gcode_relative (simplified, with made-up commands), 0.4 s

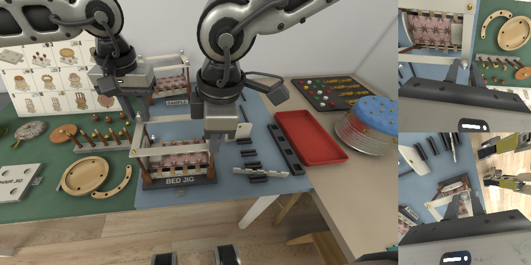R 323 -63 177, 0 0 -100, -99 11 0, 27. L 424 107 177, 0 0 -100, 16 99 0, 27. Base. Head -6 49. Camera 118 -9 443, 66 -7 -75, -11 -99 0

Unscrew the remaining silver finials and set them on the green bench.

T1 G91 G1 X0.0 Y0.0 Z0.0 A0.0 B0.0 C-0.2 S0.0
T2 G91 G1 X0.0 Y0.0 Z0.0 A0.0 B0.0 C-0.3 S0.0
